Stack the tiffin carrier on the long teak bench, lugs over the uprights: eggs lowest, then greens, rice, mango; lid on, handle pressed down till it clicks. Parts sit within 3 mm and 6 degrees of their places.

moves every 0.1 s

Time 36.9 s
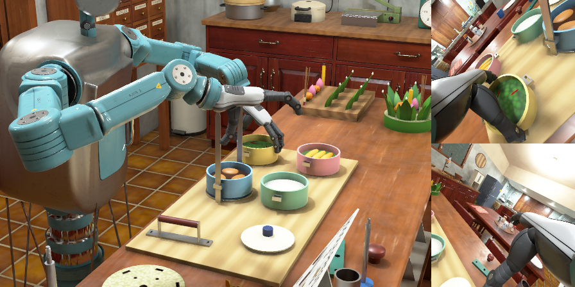C521 R523618568543588520590457500096t515464606i521630607m504631608e421604519 L529675692494600504415493552096t515516620i521384617m503385620e475628767

L500487500t499486503i500508503m501507502
L501475500
L500464499500499500500
L498454495
L496449491500499500500
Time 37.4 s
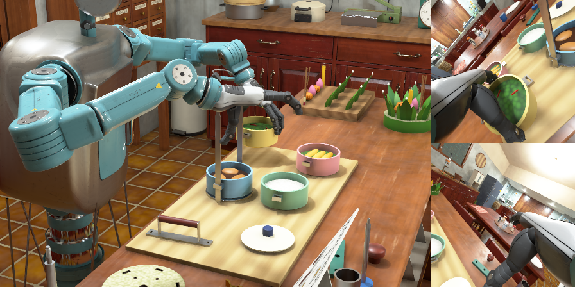C521 R523618568543588520590457500096t515464606i521630607m504631608e421604519 L528658690494600504414493551096t515516620i522385617m504386620e478624766

L494447487500498500500
L493447485
L492447484500499500500e522481482
L492448483500499500500e523478479
L492448483500499500500e523477476
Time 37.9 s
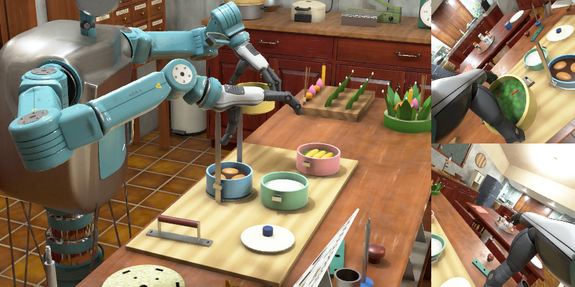C521 R523618568543588520590457500096t515464606i521630607m504631608e421604519 L524630682494600503413493549096t515516620i522385617m504386620e489615757

L491449482500499500500e522474473
L490451478500498500500e518463476
L489455473e513453477
L487463466500499500500t501486504i498507503e509451475
L484472459500499500500e507454471
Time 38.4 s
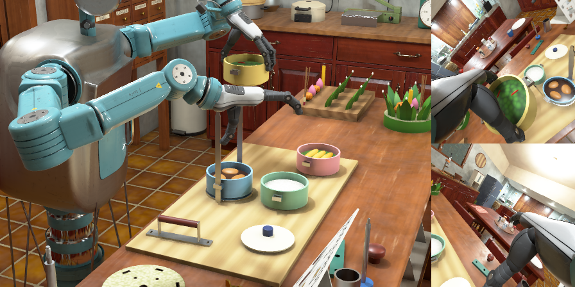C521 R523618568543588520590457500096t515464606i521630607m504631608e421604519 L518608668493600504412492546096t515516620i521384617m504386620e497594744

L483484453500498500500e509466463
L483493450e509473459
L483498449499499500500e505476457
L483501451499499499500e504483459
L486509460499499499500e504494464
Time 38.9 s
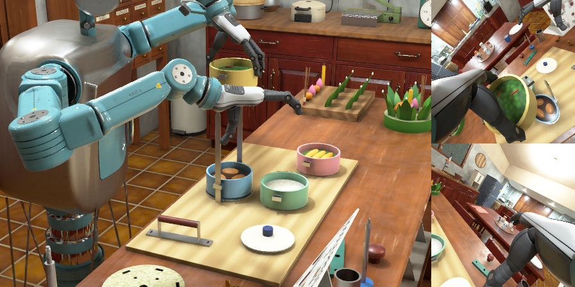C521 R523618568543588520590457500096t515464606i521630607m504631608e421604519 L509605644493600504411492544096t516516620i521384617m504386620e501580722

Re498499499 L491517471e505503475
L496522485e504507489
R500499501500500499500 L498522496e503510499
L499518500
R500500500 L500510500
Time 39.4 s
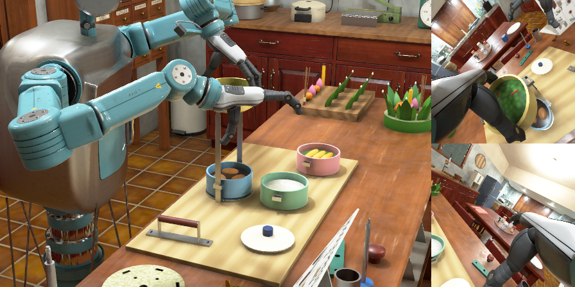C521 R523618568543588520590456500096t515464606i521630607m504631608e420603519 L506617636494600503410493544096t516516620i521384617m504386620e503583715

L500505500
L500502500t499486504i499507503
hold
hold
hold
L500502501499500500500
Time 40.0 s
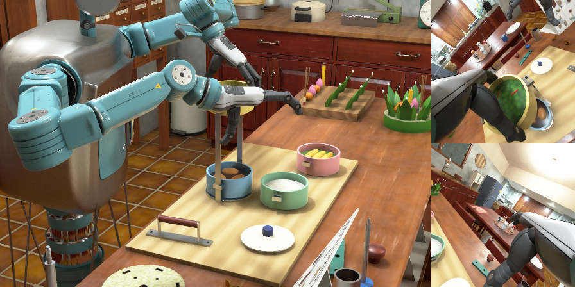C521 R523618568543588520590456500096t515464606i521630607m504631608e420603519 L506618636494600503410493544096t515516620i521384617m504385620e503584715

L499505502498500500500
L499509502
L500513500
L500516499
L499520500
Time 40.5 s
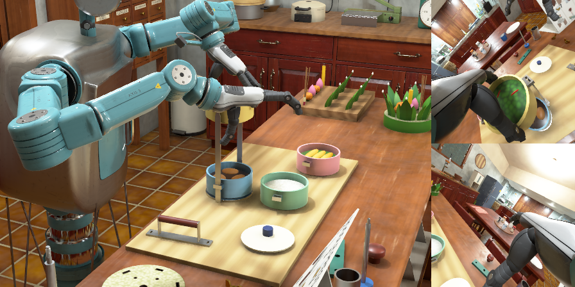C521 R523618568543588520590456500096t515464606i521630607m504631608e420603519 L506624636494600501410494544096t515516620i521384617m504385620e504588717

L500529500t498486503m502507501
L500539500
L500546500
L500548500e502525502
L500545501e501523502
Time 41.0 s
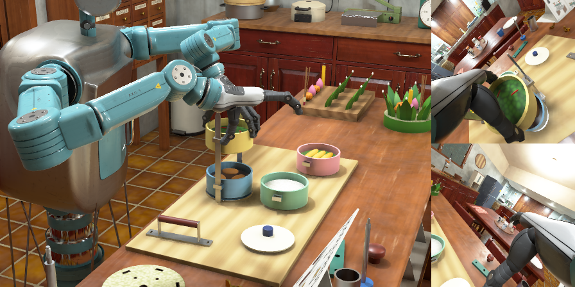C521 R523618568543588520590456500096t515464606i521630607m504631608e420603519 L506646636494600501410494544096t514515620i521384617m504385620e505600718

L499539501e500521501
L499529500e500516500
L500519500
L500512500t501486504
L500508500
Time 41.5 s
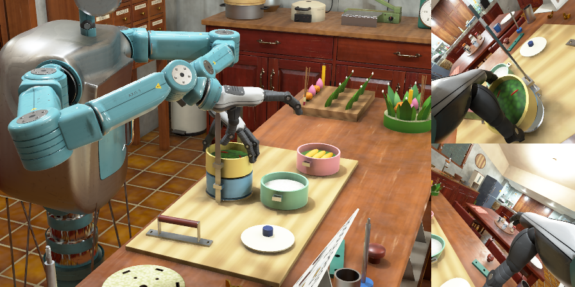C521 R523618568543588520590456500096t515464606i521630607m504631608e420603519 L506660636493600501410494544096t514515620i521384617m504385620e505608718

L500505500
hold
L499501501500500500500
hold
L500501500
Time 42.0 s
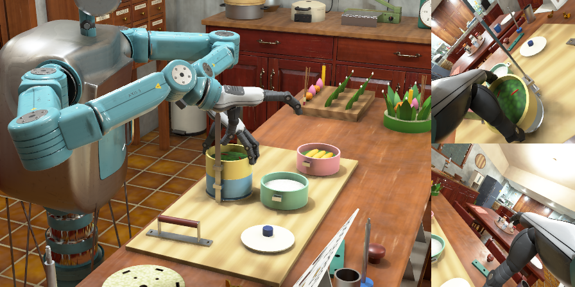C521 R523618568543588520590456500096t515464606i521630607m504631608e420603519 L506661636494600501410495544096t515515620i521384617m504385620e505609718

L500502500t498489503i499506502m500505501
L500501500t500497501i500502501m500502501
L500500500t500501500i500499500m500499500
Lt500501499i500499499m500499499
Lt500501499i500498498m500498498
Lt505502499i500498498m500497498
Lt504507496i500493495m500494495
Lt500514491i500491493m500489491
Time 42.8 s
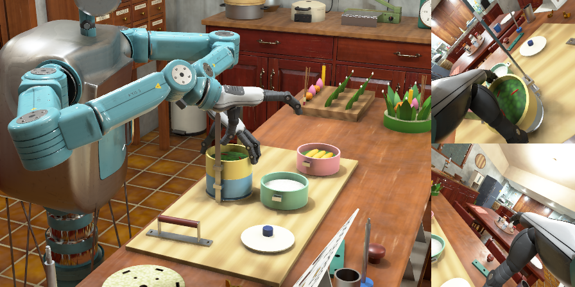C521 R523618568543588520590456500096t515464606i521630607m504631608e420603519 L506661636494600501410494544096t519522617i521378612m504380616e505609718

R500500501 L500499500t496515489i500492494m500489491
R502503504500499501500 L500494500t497510492i500495496
R504507510499499503500 L500487501t498505494
R507514519498498506500 L498475501
R510519528497497508500 L495462502t500502498e500476500
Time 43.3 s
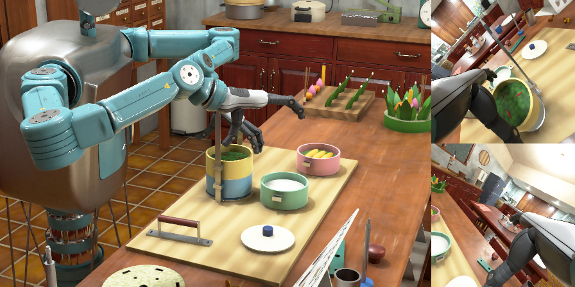C521 R525622574537591519592462503096t515464606i521630607m504631608e425604520 L506653636494600501410494544096t515536606i522371607m504370608e505606718

R512524536496496510500 L490454504500501500500i500499500e499471502
R513527540495496511500 L485450507500502500500e497470503
R514528541494495511500 L482449509501502501500e496469503
R515528541494495511500 L484451511501502501500
R515528541494495510500 L495457519501503500500
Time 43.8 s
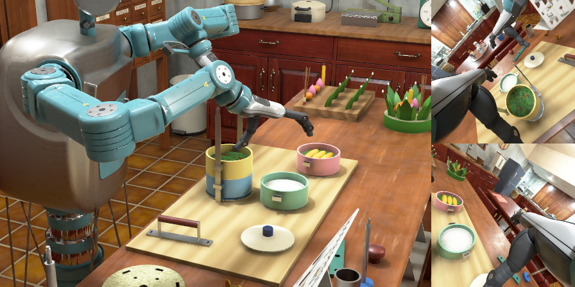C521 R532637595516598513597482513096t515464606i521630607m504631608e448605531 L498627641494600501412494547096t515536606i522370607m504370608e504590720

R514528542494495510500e540500534 L509466527501503500500
R514528542493495510500e538499537 L524487532500503501500
R514528541493494510500 L536506532500502501500
R514530539493494509500 L541517531501502500500
R512530534494495507500 L541520530
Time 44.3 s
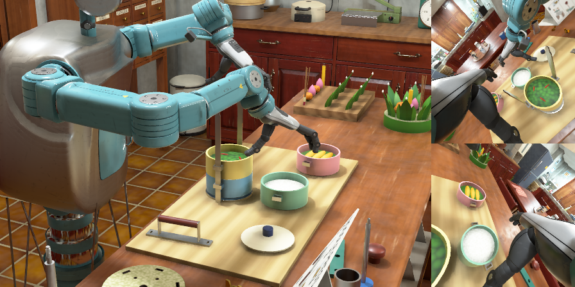C521 R538652614498600502597501524096t515464606i521630607m504631608e468606551 L512624656494600503414493551096t515536606i522370607m504370608e500593738

R507528523496497505500 L541521530500502500500
R503525511 L542521528500502500500
R502518503 L543522524e492513516
R501512500500500500500 L545523520501502499500e495511509
R500506500 L546525515e500512500
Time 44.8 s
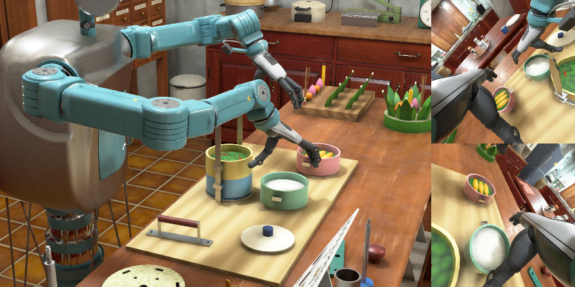C521 R540663620493600498596507526096t515464606i521630607m504631608e472611559 L538637671493600504416492554096t515536606i522370607m504370608e495602749

R500504501 L546526510500502499500e504512494
L547527505
L547527502500502500500
L546527500
L542529500500501499500
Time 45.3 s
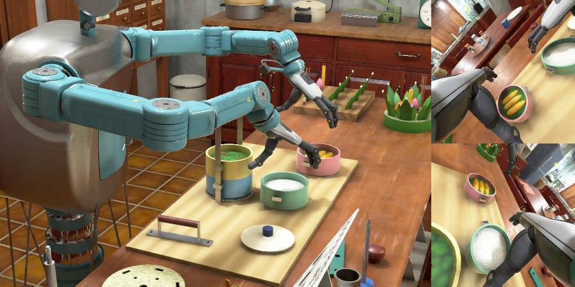C521 R540664621493600498596507526096t515464606i521630607m504631608e472612559 L561651673493600504418492556096t515536606i522370607m504370608e499609741

L530530499500501499500
L517527499
L507520498
L502513499
L500508499
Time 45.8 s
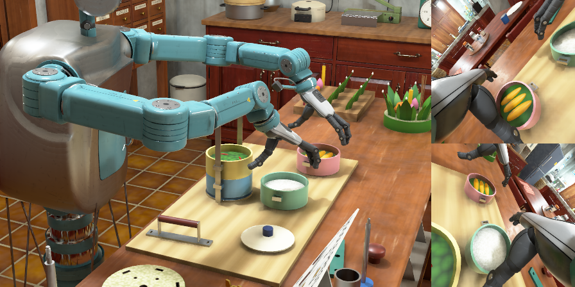C521 R540664621493600498596507526096t515464606i521630607m504631608e472612559 L570663673493600504418492557096t515536606i522370607m504370608e501615735

L500505499
hold
hold
hold
R500505500
R500512500t500503503i500497503m501496503
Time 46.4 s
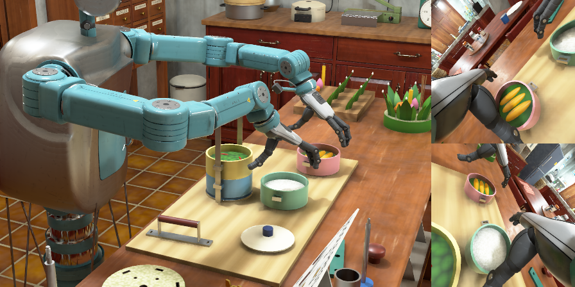C521 R540665621493600498596507526096t515464606i521630607m504631608e472612559 L570664673494600504418492557096t515536606i522370607m504370608e501615735

R500519500t500505505i500495505m501494505e499507501
R500523500e499508501
R499521500t500504503i500494504m500495504
R500515500t500503502i501493505m500495504
R500507500t500503502m500495504
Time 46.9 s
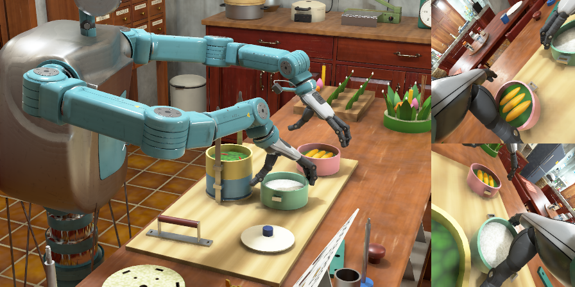C521 R540674621493600498596507526096t515469611i521623613m504624614e472616560 L570664673494600504418492557096t515536606i522370607m504370608e501615735

Rt500503502i500496504m500495504
Rt500503502i500501499m500495504
Rt500503502m500495504
Rm500499500
R500501499t500503502
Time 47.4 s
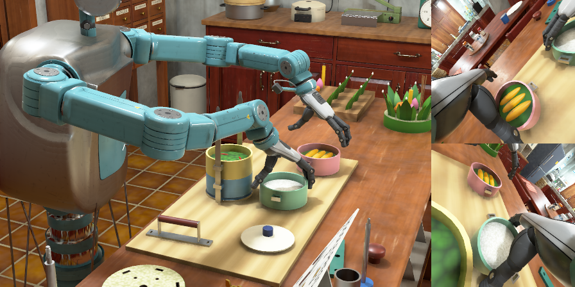C521 R540675621493600498596507526096t515474615i521622614m504618620e472617560 L570664673494600504418492557096t515536606i522370607m504370608e501615735

Rt500503502
Rt500504502
Rt500503502
hold
Rt500502501
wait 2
Rt500501501
Rt500501500i500497502m500498501
Rt500507502i500493503m500496501
Rt501514504i500489505m500493502
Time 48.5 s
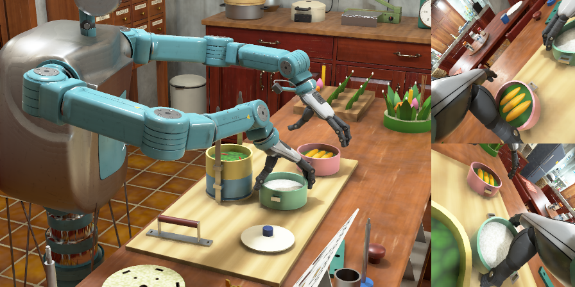C521 R540675620493600498596507526096t515483619i521618615m504617619e472617560 L570664673494600504418492557096t515536606i522370607m504370608e501615735

Rt501515505i500489505m500493502
R499499500m500493502
R500494500t500512504
R500487500t500513503m500493502
R500474501t499514503i499492503
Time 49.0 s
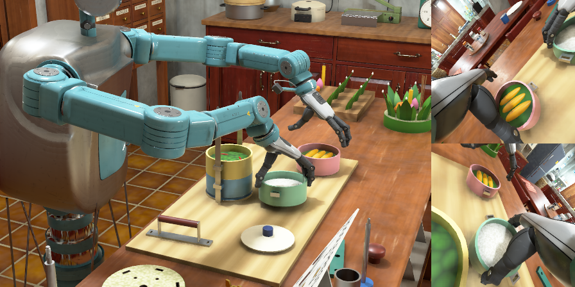C521 R540672620493600498596507526096t516485620i521616617m504615620e472616560 L570664673494600504418492557096t515536606i522370607m504370608e501615735

R500462501i499492503m500493502
R500452501500501500500
R498447501e501471499
R494445503500501500500e500469499
R490445505500502500500e499470500
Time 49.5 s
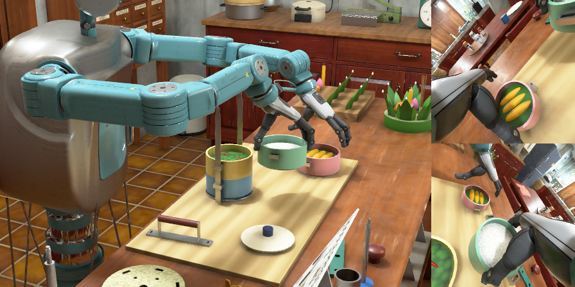C521 R538646621493600498597507524096t515485620i521616617m504615620e472603559 L570664673494600504418492557096t515536606i522370607m504370608e501615735

R485447506e498472501
R482447508500501500500e496472500
R479449509500501500500e496471502 L499500500
R476451510500502500500
R474452511
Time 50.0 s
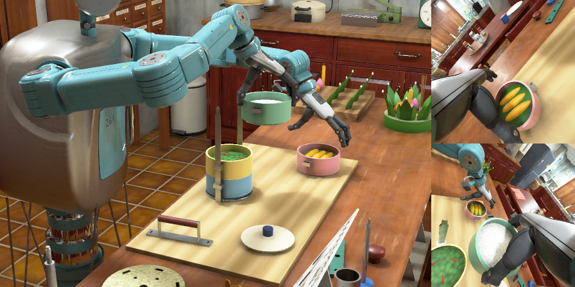C521 R527619626494600499598506521096t515485620i521616617m504615620e471588559 L570664673494600504418492557096t515536606i522370607m504370608e501615735

R471455513500501501500
R465463515500501501500
R461475517500502500500
R464495515
R471512512500501501500e499498500
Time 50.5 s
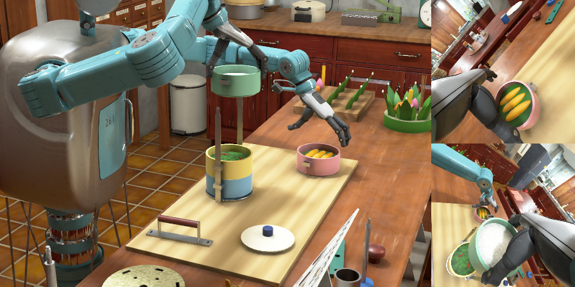C521 R510606634494600499598506519096t515485620i521616617m504615620e469578562 L569664673494600504418492557096t515536606i522370607m504370608e501615735

R484523506e501505497 Le500497501
R495524502e502509496
R499518500
R500512500
R501506500
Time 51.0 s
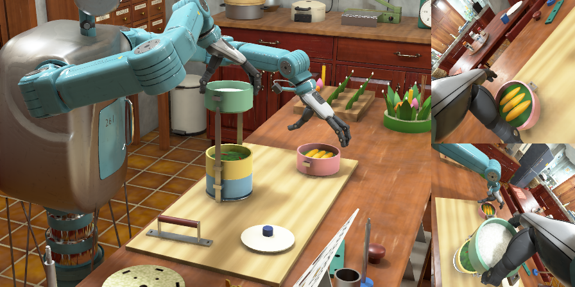C521 R506617635493600499598507519096t515485620i521616617m504615620e469581561 L570664673494600504418492557096t515536606i522370607m504370608e501614735

R500503500
hold
Rt499514503m501493502
hold
hold
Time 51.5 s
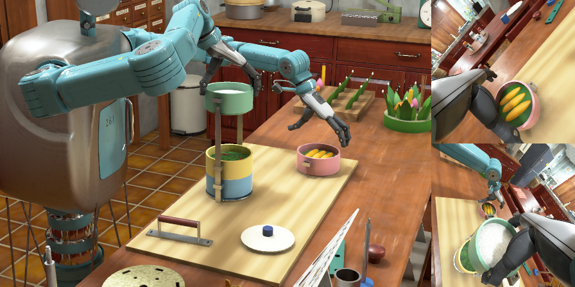C521 R506618635493600499598507519096t515486620i521616617m504615620e469582560 L570664673494600504418492557096t515536606i522370607m504370608e501614735

R501500500502500499500
R501501499504500499500
R501506499504500499500
R500510499
R500513500
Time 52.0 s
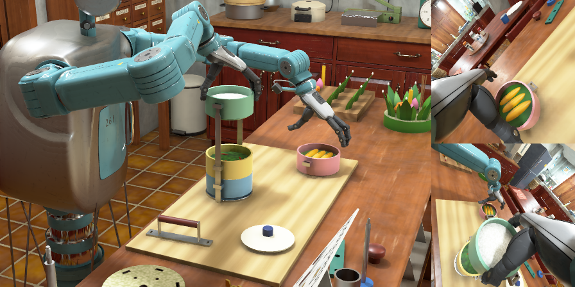C521 R506621635494600503598505519096t515486620i521616617m505615620e469585558 L570664673494600504418492557096t515536606i522370607m504370608e501614735

R500516500
R500526500
R500535500
R500540500
R500540500e502521497
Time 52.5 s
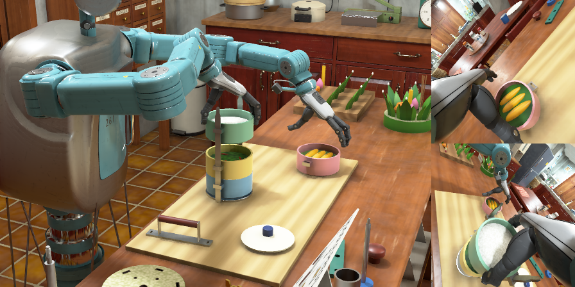C521 R507639635494600503598505519096t515486620i521616617m505615620e470594557 L570664673494600504418492557096t515536606i522370607m504370608e501614735

R500532500e501515498
R500521500e500510497
R499514500
R499510500
R500505500
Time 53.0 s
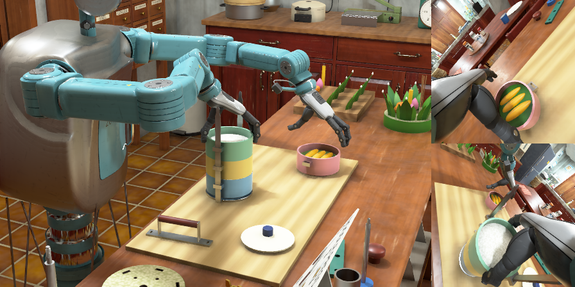C521 R507649635494600503598505519096t515485620i521616617m505615620e471600556 L570664673494600504418492557096t515536606i522370607m504370608e501614735

hold
hold
Rt500507502i500496502m500496501 L500505500
R500499500t500501500i500500501m500500501 L500511500t500497502i500504503m500503502
Rt500499499i500501499m500501499 L500519500t500495505i500506505m500505504
Rt497499499i500501498m500502498 L500523500i500506505m500505504
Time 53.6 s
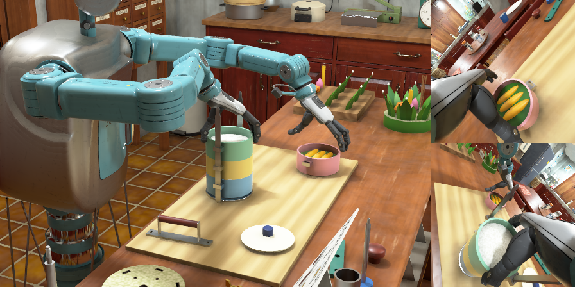C521 R507648635495600503598505519096t515485620i521617617m504616620e471600556 L569667673494600504418492557096t515535607i522372609m504371609e501617735

Rt501497499i500502498m500502498 L500521500500500499500i500505504m500504504
Rt500497499i500503498m500503498 L500515500t500498502i500506504m500504504
Rt504488494i500510493m500509493 L500507500t500497502i500505504m500504504
R500499500t499483489i500510493m500513490 Lt500497503i500505504m500505504
R500495500i500508494 L500501501t500497502i500499499m500505504
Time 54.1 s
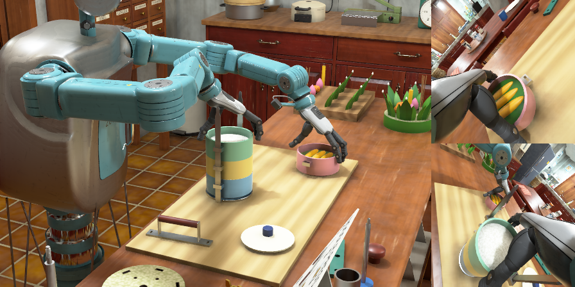C521 R507648635494600503598505519096t516472614i521625610m504625613e471600556 L570675672495600504418493557096t515529613i521379615m504379616e500620734

R499489500t499496497i500498502m500496504 Lt500497502m500506504
R497476502501500500500t500512508i500490508m500488509 Lt500497502m500506504
R492464504t501513509i500489509m500487509 Lt500497502m500501500
R482459507502499500500t501511507i500489508m500487508 Lt500497502
R475461507504499500500i500488508m500488507e495477499 Lt500496502
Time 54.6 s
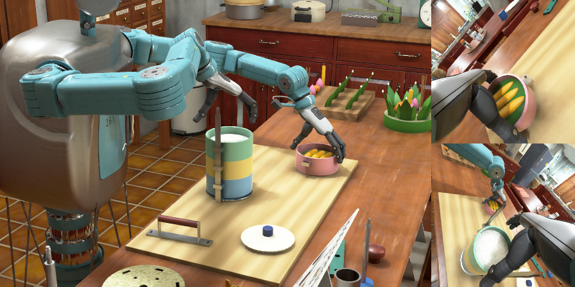C521 R503634637494600505598504520096t515478617i521617617m504616620e470593557 L570676673494600504418493557096t515525616i522378613m504382619e500620734

R479471490506499501500i500488507m500489505
R488483470507499501500t500502501i500488506m500488503
R500499456507499501500t500504502i500487503m500489501 Lt500498501
R509511451505499501500t499508504i500489502m500489501
R514517451504499501500t500509504i500490500m500488500
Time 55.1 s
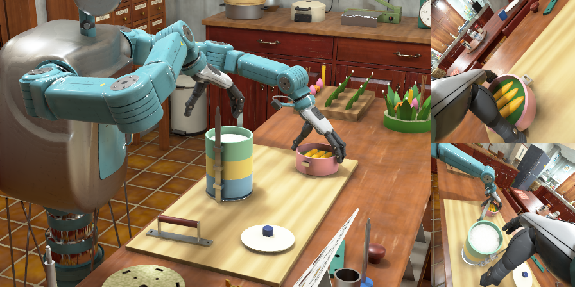C521 R498627624494599516598503521096t516483620i521600626m505599625e457596539 L570676673494600504418493557096t515521618i522378613m504382618e500620734

R515518451504499501500t500511504i500490500m500488500
R515518451504500500500t500511502i500489500m500488500e462516471 Lt500498501i499503502m500502501
R515519451504500500500t500508501i500488500m499488500 Lt500503499i500502502
R517520452504499500500t500510500i500489500m499488500 Lt500499500i500504503m500505503
R519521454505499501500t500511500i500489500m500495500 Lt500499501i500502502m501500500
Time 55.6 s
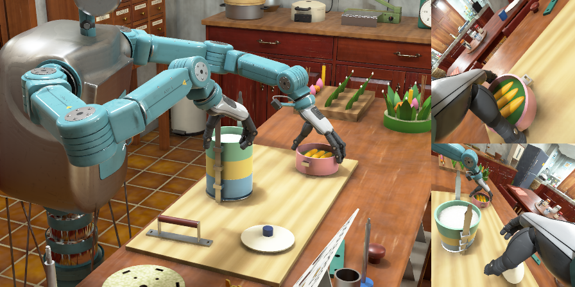C521 R506638596492597524597502524067t515499625i521581626m504579625e438605525 L570675673494600504418493557096t515521618i521380615m504383619e500620734

R522523457505500500500t500511500i500495500m500495500 Li500500499m500500499
R525524459504500500500t500511500i500496500
R528526461504499500500t500510500m500498500 Lt500498501i500499499
R529527464504499500500t500511500 Li500498499m500499500
R529529467503500500500t500503499i500496499m500498499 Li500498499
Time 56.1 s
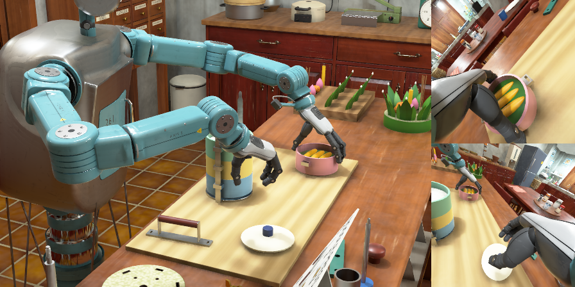C521 R520651574491594533597501525044t515515625i521574626m504574625e435613524 L570675673494600504418493557096t515519619i521379614m504383618e500620734

R527530471503500500500t500501500i500500499m501500500 Lt500497500i500502501m500501500
R518530482502500500500t500502500i500499500m500499500e511511507 Lt500489503i499507503m500505501
R509527493501500500500t500510499i500496500m500498500e507509505 Lt500483505i499511505m500507502
R503520500t500502500i500501501m500501500e503507503
R501513503t500501500i500502500m500501500 Lt500485504
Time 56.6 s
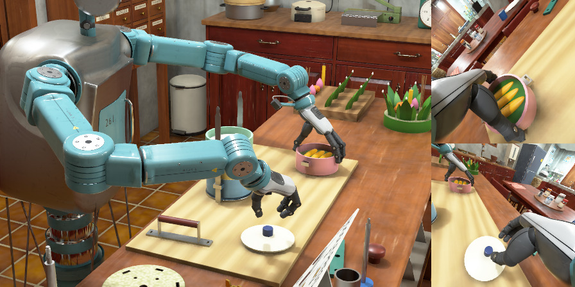C521 R528665566490593536597500525035t515522624i521571625m504573625e439619527 L570675673494600504418493557096t515516620i521383616m504384619e500620734

R500507503t500497500
R500504502 Li500507503m500506501
Rt500499500 Lt500487503
hold
hold
L500494500
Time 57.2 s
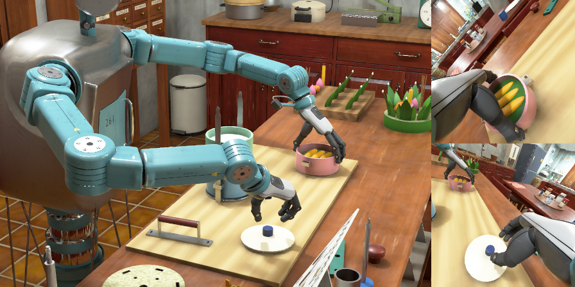C521 R528668567490593536597500525040t515519624i521574625m504574625e439619527 L570675673495600504418493557096t515515620i521383616m504384619e500620735

L500486500
L500472499
L500461499500499500500t500487503i499508503m501507502
L499451499500498500500
L496446498500498500500e503474501
